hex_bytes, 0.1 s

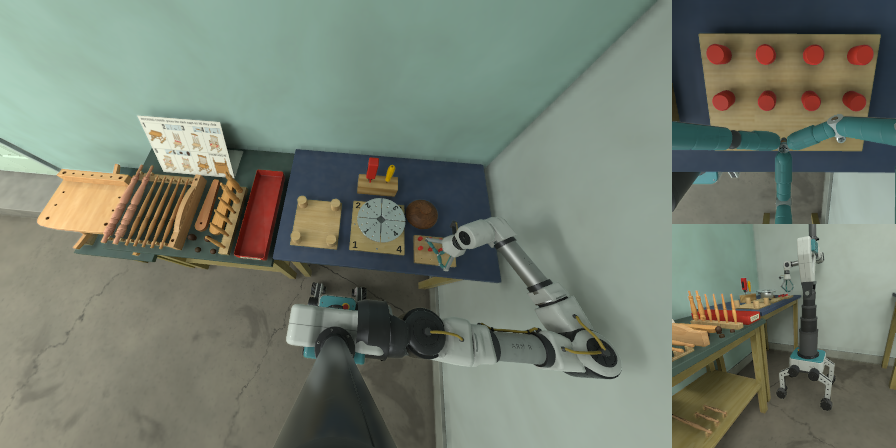R 432 965 226, 0 100 0, 81 0 -59, 8, tips 0 -10 167, 9 5 167, -9 5 167. Base. Camera 1848, -1 93 36, 100 1 0

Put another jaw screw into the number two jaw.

7FC6E7796800800800F73800800800800800800800800800800800800
